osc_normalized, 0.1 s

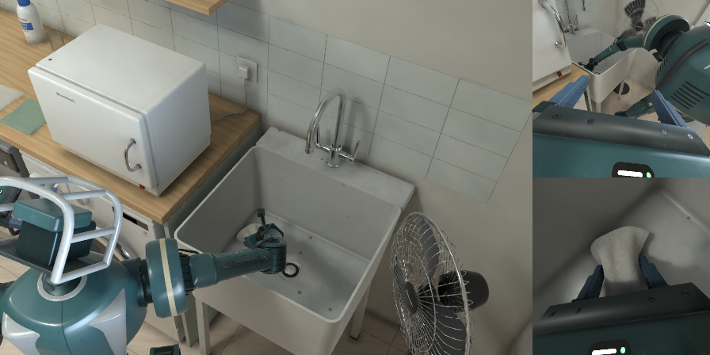R 477 -521 25, 56 15 -82, 26 -97 0, 62. L 319 69 547, -27 -91 -32, -95 30 -5, 110. Camera -669 -254 1613, 66 -18 -73, -24 -97 2

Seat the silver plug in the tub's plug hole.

[0.000, 0.000, 0.069, 0.000, 0.000, 0.021, -0.12, 0.000, 0.000, 0.000, 0.000, 0.000, 0.000, -1.00]
